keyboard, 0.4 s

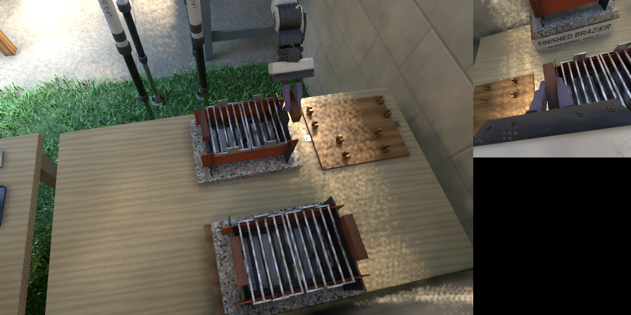R 175 638 466, 14 69 -71, -98 0 -20, 19. Base. Camera 824, 3 90 43, 100 -3 0

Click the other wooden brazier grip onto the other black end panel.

> a9 f2 s2 i1 x19
